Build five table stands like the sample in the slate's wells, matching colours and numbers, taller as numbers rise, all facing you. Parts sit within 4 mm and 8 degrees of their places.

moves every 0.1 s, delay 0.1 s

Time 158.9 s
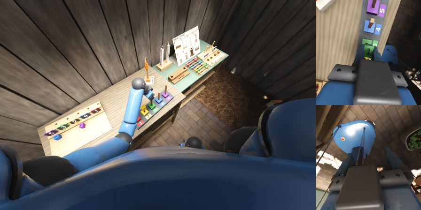C561 R547699273500600501599500513094e570626197 L490667361524594523569500428026e455642276

hold
hold
hold
hold
L500500500
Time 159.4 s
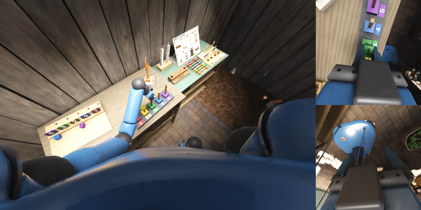C561 R547699273500600501599500513094e570626197 L490667361524594524569500428026e455642276

L500502500
L499504500
L499505500
L500505500
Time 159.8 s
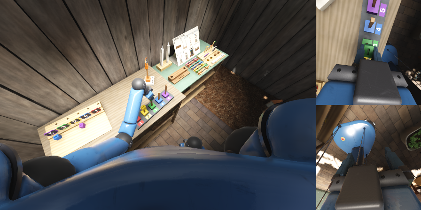C561 R547699273500600501599500513094e570626197 L489668361524594523569500428026e455642276

L500506500
L500506500500500501500
L500505500
L500505500
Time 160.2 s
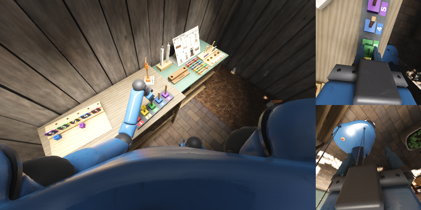C561 R547699273500600501599500513094e570626197 L490671361524594524569501428026e455643275

L500506500
L500505500
L500505499
L500506499
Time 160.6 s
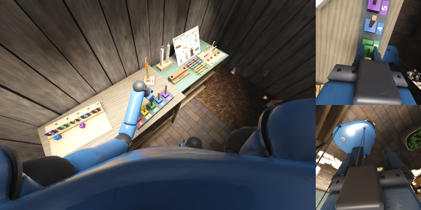C561 R547699273500600501599500513094e570626197 L490673361524594524569501428026e455643275

L500506500
L500504500
L500502500
hold
